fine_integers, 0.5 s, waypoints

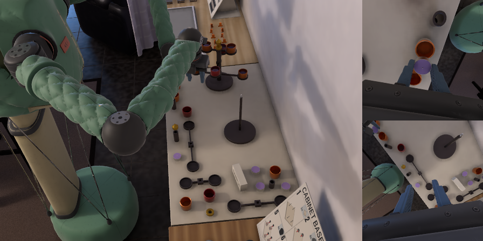R 682 -162 396, 6 16 -99, 93 -36 0, 41. L 578 183 79, 0 0 -100, -100 0 0, 36. Base. Camera 634 -1354 1397, -2 70 -72, 100 -6 -8
68199,-16159,39590,-25078,-17203,-2174,4119,57764,18306,7902,-22202,22183,5,3555,0,0,0

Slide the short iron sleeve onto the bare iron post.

78430,-26372,28271,-26157,-12913,-5381,4119,57778,18249,7911,-22200,22183,16,0,-7,2,2
